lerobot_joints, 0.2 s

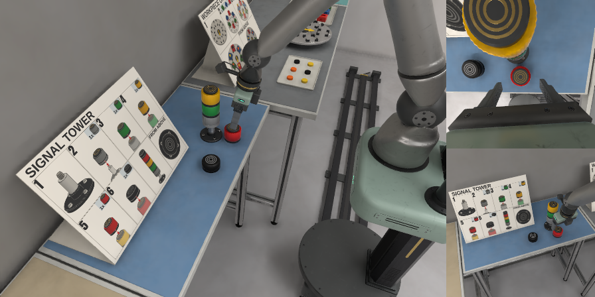R joints -2 23 4 119 -3 27 2, 517 43 94, 19 2 -98, 9 -100 0, 80. Torso joints 489. Camera 282 805 736, 25 -67 -70, -93 -36 1
{"j1.pos": -1.8, "j2.pos": 23.1, "j3.pos": 3.8, "j4.pos": 118.8, "j5.pos": -2.9, "j6.pos": 27.2, "j7.pos": 2.4, "grip.pos": 73, "t1.pos": 489.4}

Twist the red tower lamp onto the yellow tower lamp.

{"j1.pos": -1.9, "j2.pos": 23.7, "j3.pos": 3.7, "j4.pos": 118.8, "j5.pos": -3.0, "j6.pos": 26.5, "j7.pos": 2.6, "grip.pos": 73, "t1.pos": 489.4}
